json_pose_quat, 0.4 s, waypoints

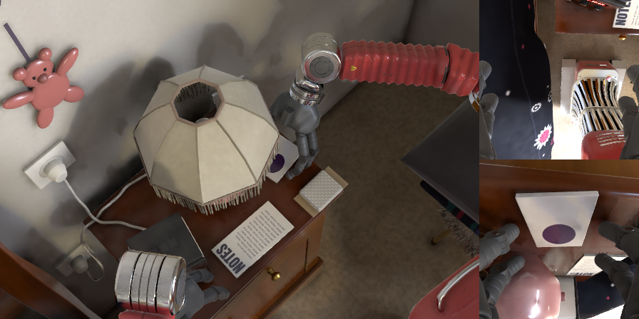R 679 -89 692, -9 58 -81, -99 -14 1, 76, tips 18 -46 146, 18 46 146, -18 46 146, -18 -46 146. L 522 268 909, 0 0 -100, 0 -100 0, 126, tips 18 74 147, 18 -74 147, -18 -74 147, -18 74 147. Camera 275 285 1941, 33 -23 -91, -69 -72 -6
{"right": {"position": [0.679, -0.089, 0.692], "rotation": [0.200, -0.717, 0.625, 0.234], "gripper": 0.076, "thumb": [0.018, -0.046, 0.146], "index": [0.018, 0.046, 0.146], "middle": [-0.018, 0.046, 0.146], "ring": [-0.018, -0.046, 0.146]}, "left": {"position": [0.522, 0.268, 0.909], "rotation": [0.000, 1.000, 0.000, -0.001], "gripper": 0.126, "thumb": [0.018, 0.074, 0.147], "index": [0.018, -0.074, 0.147], "middle": [-0.018, -0.074, 0.147], "ring": [-0.018, 0.074, 0.147]}}

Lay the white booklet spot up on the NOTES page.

{"right": {"position": [0.679, -0.089, 0.689], "rotation": [0.200, -0.718, 0.625, 0.233], "gripper": 0.066, "thumb": [0.018, -0.040, 0.146], "index": [0.018, 0.040, 0.146], "middle": [-0.018, 0.040, 0.146], "ring": [-0.018, -0.040, 0.146]}}
